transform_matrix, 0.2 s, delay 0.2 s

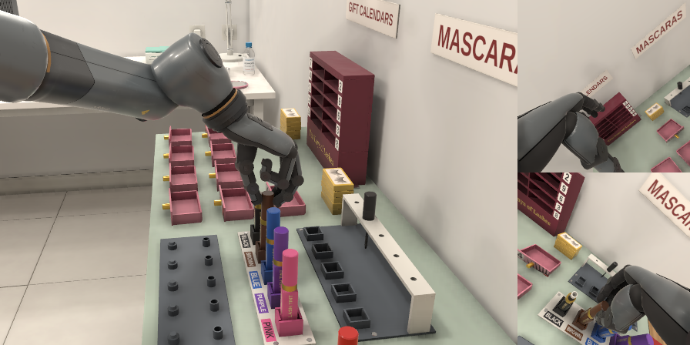R 540 -220 112, -1 0 -100, 100 2 -1, 13, tips 13 32 123, 25 60 124, 6 62 125, -13 42 57. L 543 113 391, 0 0 -100, -100 0 0, 96, tips 17 13 122, 29 -106 123, 6 -107 125, -18 -107 121. Base. Camera 442 -925 448, 11 91 -39, 99 -12 0
right matrix: -0.021 1.000 -0.006 0.540 1.000 0.021 -0.001 -0.220 -0.001 -0.006 -1.000 0.112; gripper: 0.013; thumb: 0.013 0.032 0.123; index: 0.025 0.060 0.124; middle: 0.006 0.062 0.125; ring: -0.013 0.042 0.057
left matrix: 0.000 -1.000 0.000 0.543 -1.000 0.000 0.000 0.113 0.000 0.000 -1.000 0.391; gripper: 0.096; thumb: 0.017 0.013 0.122; index: 0.029 -0.106 0.123; middle: 0.006 -0.107 0.125; ring: -0.018 -0.107 0.121
base: 0.000 0.000 0.000

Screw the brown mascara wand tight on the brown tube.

right matrix: -0.019 1.000 -0.007 0.539 1.000 0.019 -0.001 -0.220 0.000 -0.007 -1.000 0.112; gripper: 0.027; thumb: 0.015 0.025 0.123; index: 0.026 0.069 0.124; middle: 0.006 0.069 0.124; ring: -0.013 0.041 0.061
left matrix: 0.000 -1.000 0.000 0.543 -1.000 0.000 0.000 0.113 0.000 0.000 -1.000 0.390
